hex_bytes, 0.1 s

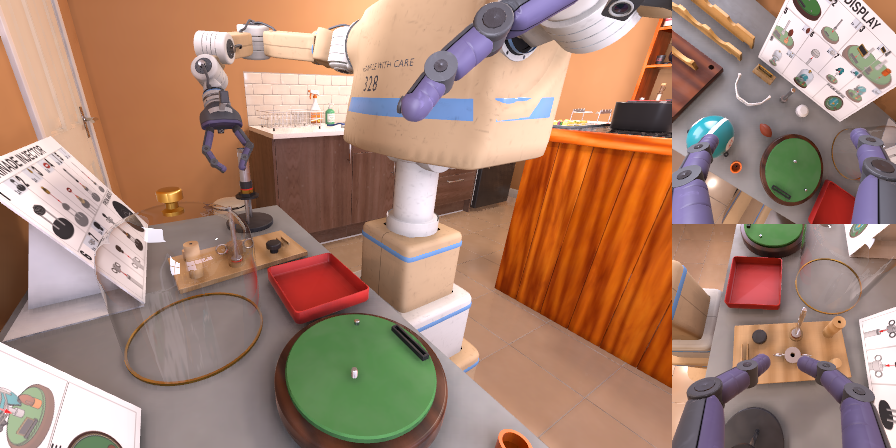R -236 148 695, 28 82 -50, -88 0 -48, 26, tips 0 -22 146, 0 21 147. L 112 25 157, -46 83 -31, -85 -33 41, 126, tips 0 75 146, 0 -74 147. Base. Camera 1139, 0 39 92, 100 -1 0

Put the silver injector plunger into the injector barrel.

8658599127C7906836CA7800800800800800800800800800800800800000800800800800800800800800800
